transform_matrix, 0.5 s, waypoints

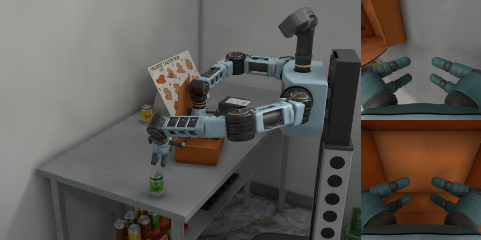R 467 -25 67, -1 0 -100, 1 100 0, 34, tips 19 -25 109, 19 25 109, -19 25 110, -19 -25 109. L 559 247 91, 5 -56 -83, 9 83 -56, 33, tips 19 25 109, 19 -25 109, -19 -25 109, -19 25 109. Base. Camera 162 1829 922, 19 -90 -38, -98 -20 0
right matrix: -1.000 0.011 -0.010 0.467 0.010 1.000 0.004 -0.025 0.010 0.004 -1.000 0.067; gripper: 0.034; thumb: 0.019 -0.025 0.109; index: 0.019 0.025 0.109; middle: -0.019 0.025 0.110; ring: -0.019 -0.025 0.109
left matrix: -0.994 0.094 0.052 0.559 0.049 0.826 -0.561 0.247 -0.096 -0.555 -0.826 0.091; gripper: 0.033; thumb: 0.019 0.025 0.109; index: 0.019 -0.025 0.109; middle: -0.019 -0.025 0.109; ring: -0.019 0.025 0.109
base: 0.000 0.000 0.000

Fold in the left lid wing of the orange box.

right matrix: -1.000 0.019 -0.009 0.468 0.019 1.000 -0.009 -0.026 0.009 -0.009 -1.000 -0.010; thumb: 0.019 -0.025 0.110
left matrix: -1.000 0.004 -0.007 0.591 0.008 0.832 -0.554 0.164 0.004 -0.554 -0.832 0.101; gripper: 0.034; index: 0.019 -0.026 0.109
